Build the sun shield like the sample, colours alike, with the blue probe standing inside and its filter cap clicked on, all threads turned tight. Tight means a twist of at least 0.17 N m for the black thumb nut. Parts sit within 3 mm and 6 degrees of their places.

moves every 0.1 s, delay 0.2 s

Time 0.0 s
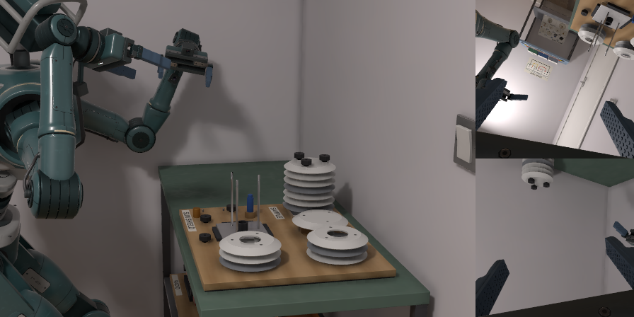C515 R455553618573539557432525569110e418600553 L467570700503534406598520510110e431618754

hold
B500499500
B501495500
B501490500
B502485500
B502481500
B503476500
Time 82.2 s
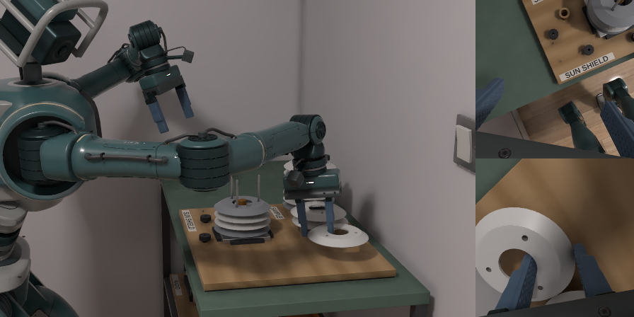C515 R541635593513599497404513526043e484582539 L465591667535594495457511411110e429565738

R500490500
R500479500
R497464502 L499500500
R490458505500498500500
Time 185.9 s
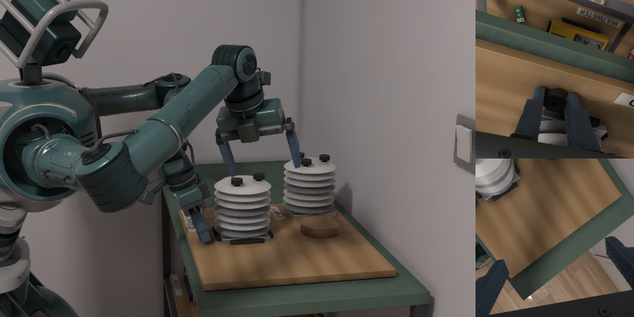C515 R512592565526591531595482473110e452577501 L483643612534594508476501597023e462576681

L500495500
L500489500e499491499
L500485500
L500486500
L500492501
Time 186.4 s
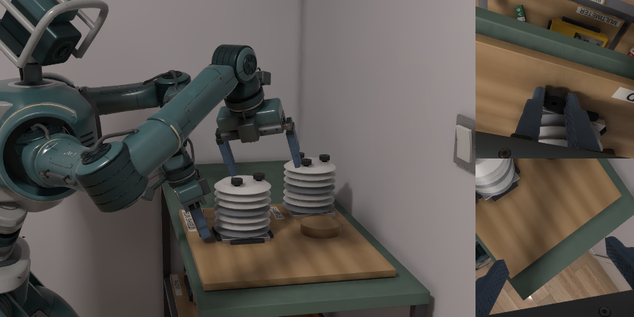C515 R512592565526591531595482473110e452577501 L483640612534594508475501597023e462575681

hold
hold
hold
L500490500
L500479500
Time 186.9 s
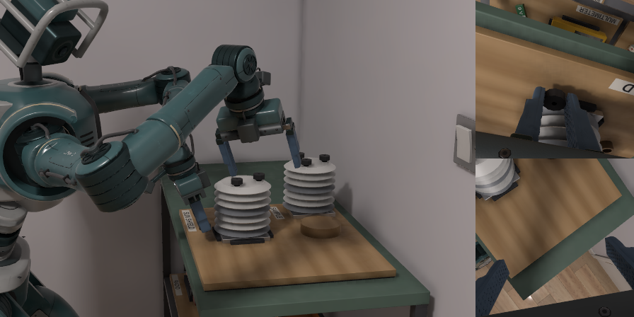C515 R512592565526591531595482473110e452576501 L483637612534594508476501597023e462572682

L501463500500499500500
L501453500499496500500
L502455502495487500500
L502466504491477500500
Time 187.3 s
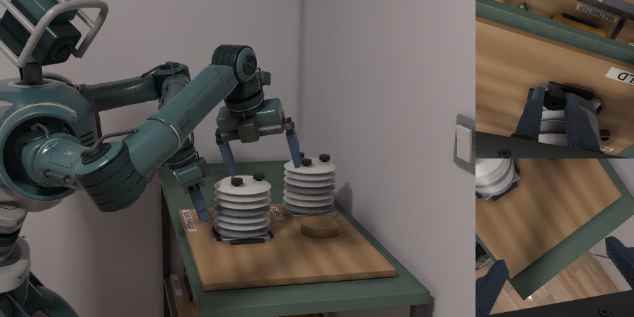C515 R512592565526591531595482473110e452576501 L483625612534594508474501597023e460566682

L504480506486465501500e497493509
L505490507482457501500e498499513
L506495508480451501500e498502517
L506495508480449501500
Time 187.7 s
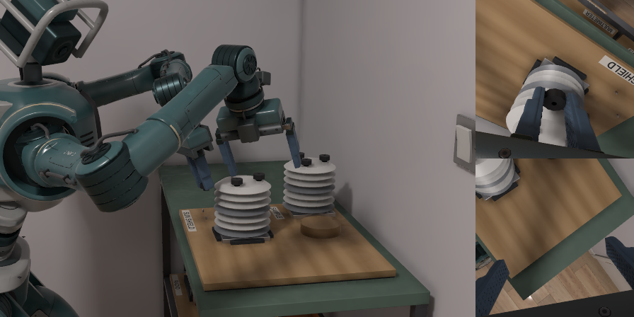C515 R512592565526591531595482473110e452576501 L484613613531595506447512584023e459563685

L506495508480448502500
L506495508482450503500
L505496508483451505500
L505495507484452506500e498502511
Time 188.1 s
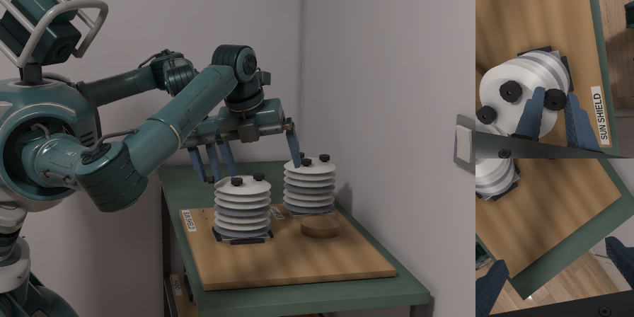C515 R512592565526591531595482473110e452577501 L486611617527596499406527521023e459564691

L506495507484451506500e497500512
L506495507484451506500e497501512
L505495507484451507500e497503512
L505495507485451509500e497502511
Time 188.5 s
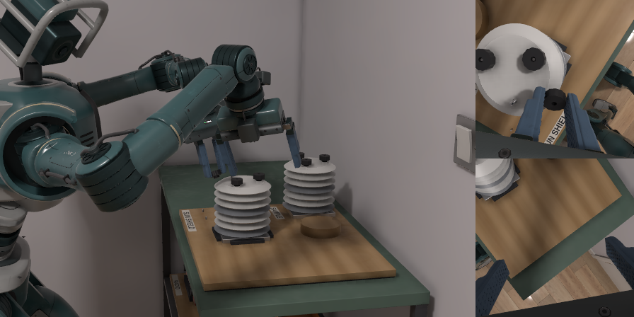C515 R512592565526591531595482473110e452576500 L489609620522597491420513441023e458566698

L505495507486450510500
L505495507487451511500
L505496507488452512500
L506496507487451512500e496500510
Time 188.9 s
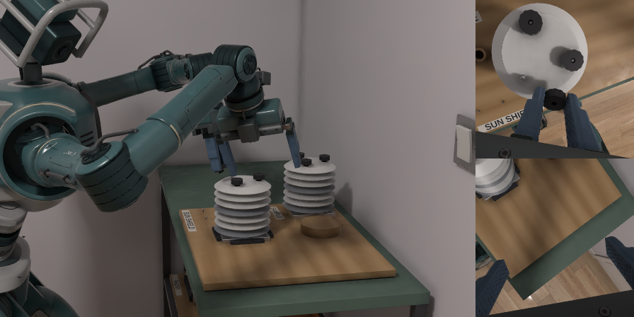C515 R512592565526591531595482473110e452576501 L491606623517597484479488403023e457567702

L506495507488449513500e495498510
L506494508488447515500e496499509
L505495507489449516500e497499507
L505495507490450517500e496498508
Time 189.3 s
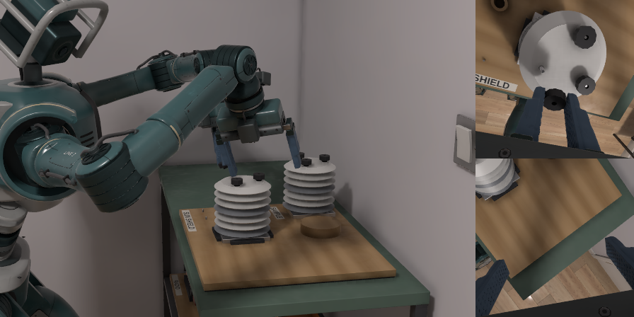C515 R512592565526591531595482473110e452577501 L494605626513597478542474413023e455567705

L505495507491452517500e497499506
L505496506492454517500e496498507
L504502505493460514500
L503509504494470510500
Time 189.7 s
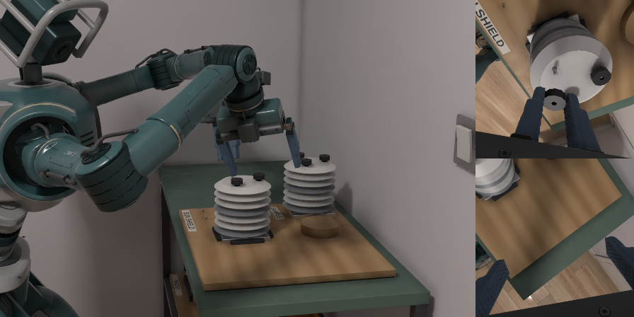C515 R512592565526591531595482473110e452576501 L496602629508595471593483468023e454566708

L502513503496482506500
L501513502
L500508500500498501500
hold
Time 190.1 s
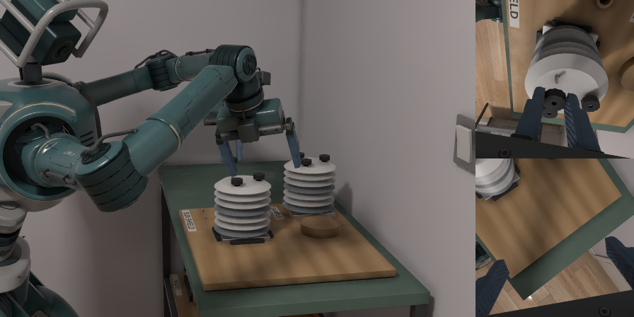C515 R512592565526591531595482473110e452576501 L497606631507594466599498515023e453568711

hold
hold
L500501500
L500503499
L500505499500501500500
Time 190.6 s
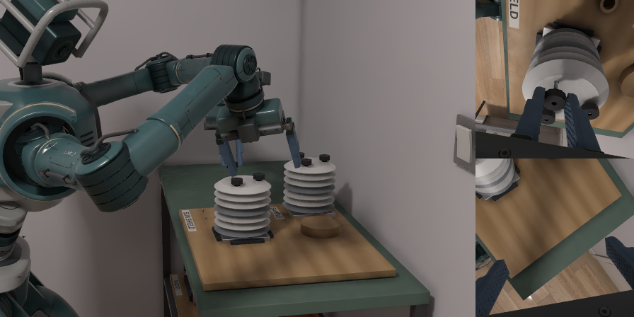C515 R512592565526591531595482473110e452576501 L497607631507594466599499516023e453569711

L500505500
L500505500
L500506500
L500506500
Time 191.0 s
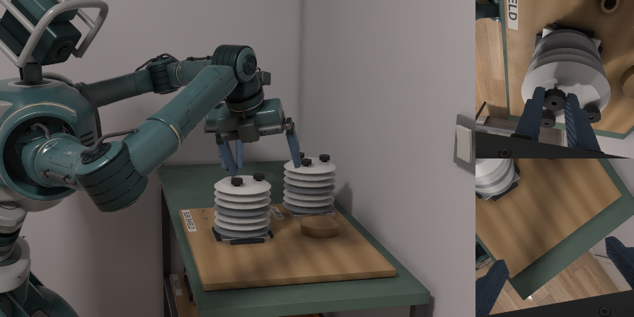C515 R512592565526591531595482473110e452576501 L497609631506594466599499515023e453570711

L501505501
L500503500
L500502500
hold
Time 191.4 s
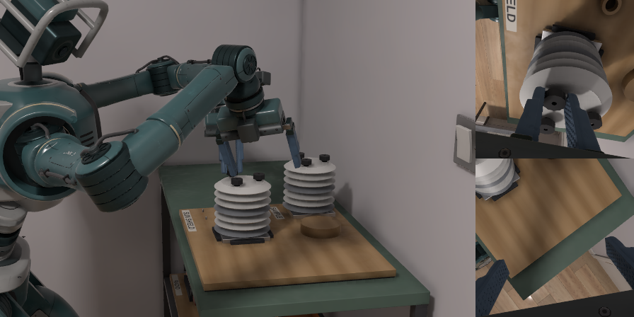C515 R512592565526591531595482473110e452576501 L497611631506594466599499515023e453571712

hold
L501502500509498501511
L501503500519495503500
L501502499524494505500
L500500500522495505500
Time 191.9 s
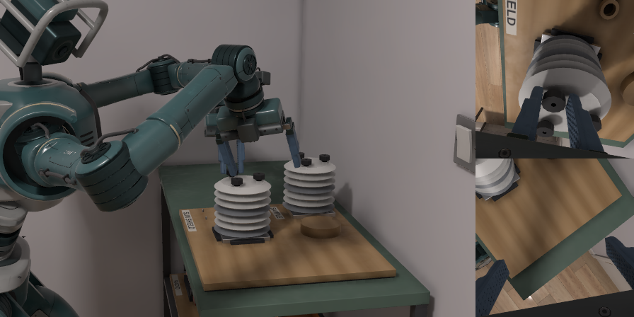C515 R512592565526591531595482473110e452576501 L498612631505597478598499518034e455567706

L499499501514497503500
hold
hold
hold
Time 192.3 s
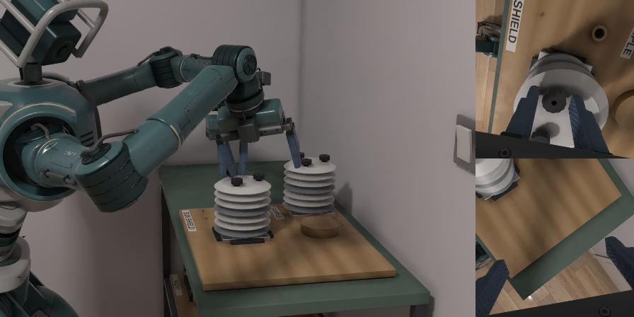C515 R512592565526591531595482473110e452576501 L497612631501600499597499523034e457562695

L501500499500524500478e500500499
L500500499500549500500
L500500500500561500500
L500501501500562500500e502508501
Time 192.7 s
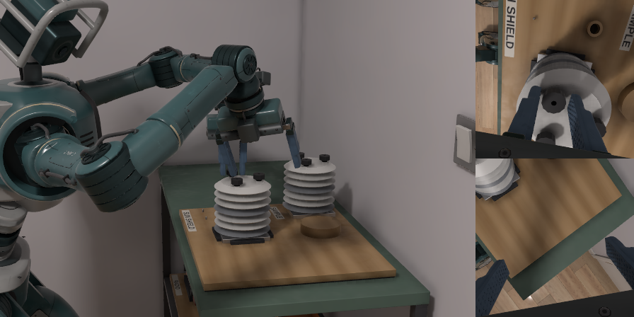C515 R512592565526591531595482473110e452576501 L497612631501600499600499500027e457562695

L501501501500562500500
L501501501500561500500
L501501501500561500500e502506499
L501501500500562500500
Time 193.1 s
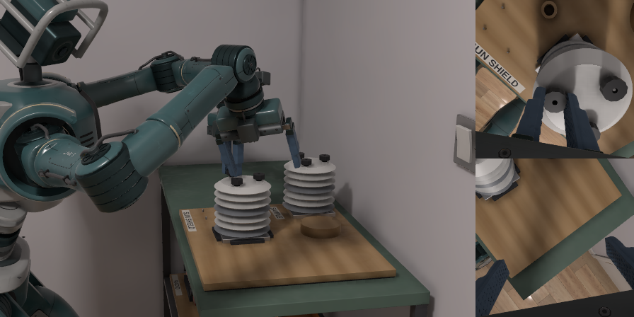C515 R512592565526591531595482473110e452577501 L497612631500600499554499416022e459567695

L501501500500562500500
L501501500500561500500e502504498
L501501500500561500500
L501501500500562500500
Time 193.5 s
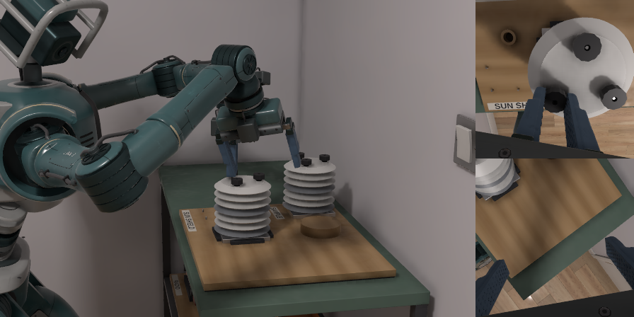C515 R512592565526591531595482473110e452577501 L497612631500600500469500405022e459569694

L501501500500561500500
L501501500500561500500e501502499
L501501500500561500500
L501501500500561501500
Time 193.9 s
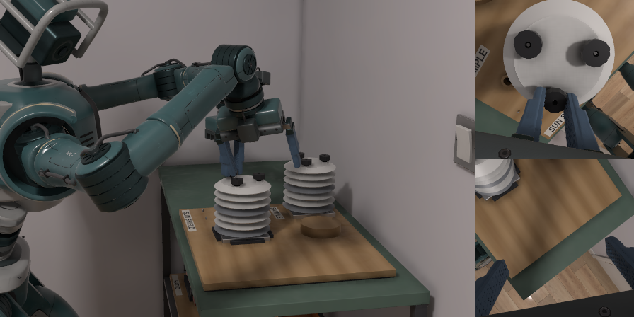C515 R512592565526591531595482473110e452577501 L497612631501600500406501465022e460571694

L501501500501562501500
L501501500501562500500e501501498
L501501500501561500500
L501501500500561500500
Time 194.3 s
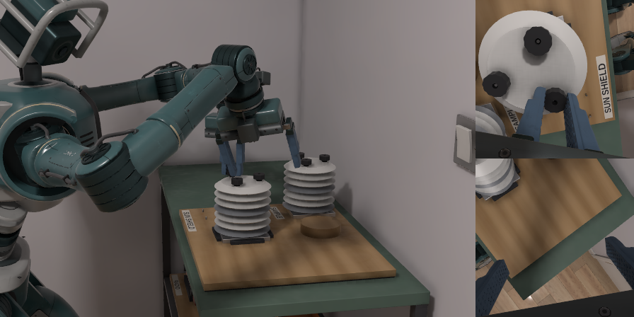C515 R512592565526591531595482473110e452577501 L497612631501600500413501550022e460573694

L501501500501561500500
L501501500501561500500e500501500
L501501500501561500500
L501501500501561500500
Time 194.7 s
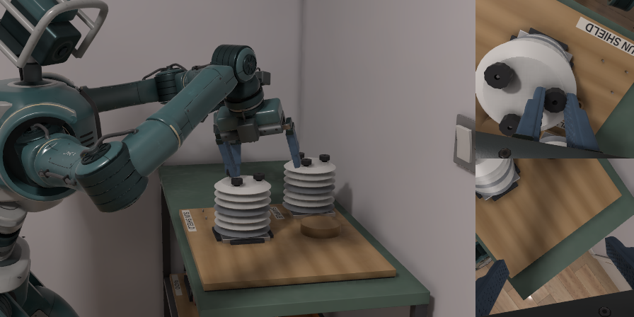C515 R512592565526591531595482473110e452577501 L497612631501600500473501596022e460574694

L501501500501561500500
L501501500500557500500e500501500
L501501500500537500500
L501501500500510500512
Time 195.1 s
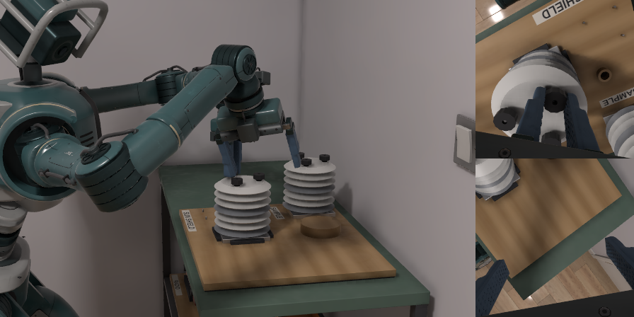C515 R512592565526591531595482473110e452577501 L497612631501600499565500576022e460575694

L501501500500478500500
L500500500500453500500
L499499500500440500500e499495501
L500499500500439500500
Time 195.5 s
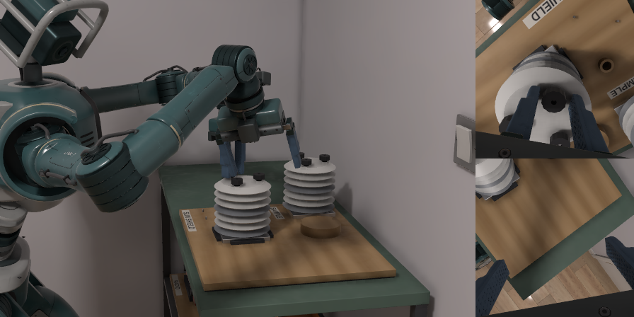C515 R512592565526591531595482473110e452577501 L498612631501600499547500588034e460575694

L500500501500439500500
L500501500500439500500
L500500500500438500500e499497501
L500500500500438501500
